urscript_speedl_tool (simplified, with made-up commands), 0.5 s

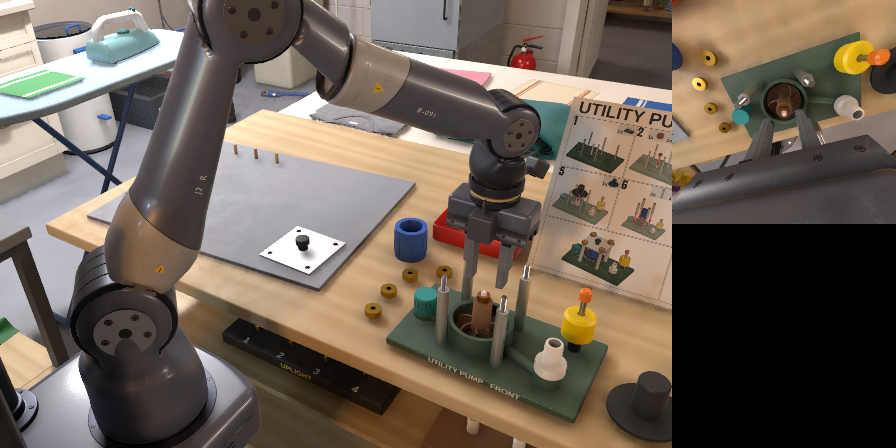R 190 522 697, 0 100 0, 82 0 -57, 34. Base. Camera 651, -2 53 85, 100 4 0

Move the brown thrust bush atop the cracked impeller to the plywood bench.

speedl(in_tool([0.000, 0.000, 0.062, 0.00, 0.00, 0.00]), a=5)
rq_move(176)
set_base([0.000, 0.000, 0.000])
